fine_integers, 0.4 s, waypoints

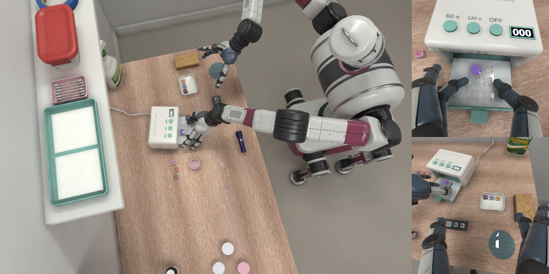R 626 -228 152, 66 11 -74, 17 -99 0, 126, tips 0 -75 145, 23 101 130, 0 74 146, -23 102 129. L 770 -36 31, 59 -16 -79, -26 -96 0, 45, tips 0 32 145, 23 -78 145, 0 -30 146, -23 -78 145. Camera 793 472 1360, -6 -32 -94, -97 23 -2
62648,-22849,15170,-28689,-2441,-10984,12610,0,-7549,14546,2303,10133,13039,0,7381,14649,-2303,10229,12908,77014,-3623,3090,28684,-3831,9756,4461,0,3244,14457,2303,-7789,14521,0,-2987,14632,-2303,-7841,14506

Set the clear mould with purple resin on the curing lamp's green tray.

62650,-22826,15165,-28687,-2441,-10985,12610,0,-7602,14545,2303,10258,12935,0,7393,14678,-2303,10173,12975,76984,-3623,2940,28671,-3859,9772,5137,0,3666,14475,2303,-7825,14516,0,-3358,14662,-2303,-7836,14510
